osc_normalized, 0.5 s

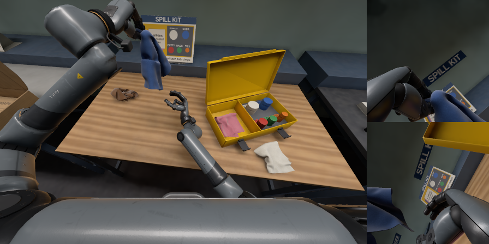R 590 71 212, 38 86 33, 91 -41 0, 42, tips 17 18 124, 26 76 124, 6 76 124, -13 40 66. L 613 147 494, 68 -20 -71, -68 20 -71, 0, tips 17 -36 124, 24 -52 126, 6 -49 125, -14 -42 56. Base. Head 0 55. Camera 122 0 660, 57 0 -82, 0 -100 0

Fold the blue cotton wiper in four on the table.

[0.055, 0.147, 0.075, 0.272, -0.108, -0.055, 0.13, 0.000, 0.000, 0.000, 0.000, 0.000, 0.000, 0.000, 0.000, 0.000, 0.000, 0.000, 0.000, 0.000, 0.000, 0.000, 0.000, 0.000, 0.000, 1.00, 0.000, 0.000, 0.000, 0.000, 0.000, 0.000, 0.000, 0.000, 0.000, 0.000, 0.000, 0.000, 0.000, 0.000, 0.000, 0.000, 0.000]
